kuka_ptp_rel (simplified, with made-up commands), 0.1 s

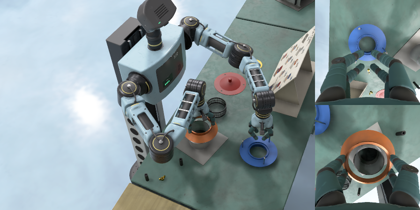R joints 77 33 -84 135 -101 100 48, 298 -70 946, 6 -4 -100, -61 -79 -1, 94, tips 19 -54 131, 19 56 132, -19 56 132, -19 -54 132. L joints 78 3 -71 58 -110 98 -105, 552 1 952, 0 0 -100, -92 -39 0, 14, tips 19 15 131, 19 -15 131, -19 -15 131, -19 14 131. Torso joints 697. Base. Camera 885 -961 2292, -45 49 -74, 82 56 -13

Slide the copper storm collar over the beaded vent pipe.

R: PTP_REL {A1 0.70, A2 -0.08, A3 -0.30, A4 0.04, A5 0.49, A6 -0.32, A7 0.24}
R: GRIP(79.2)
L: PTP_REL {A1 0.11, A2 0.00, A3 0.06, A4 0.02, A5 0.06, A6 0.12, A7 0.01}
L: GRIP(14.6)
SET_torso({t1 -1.2})
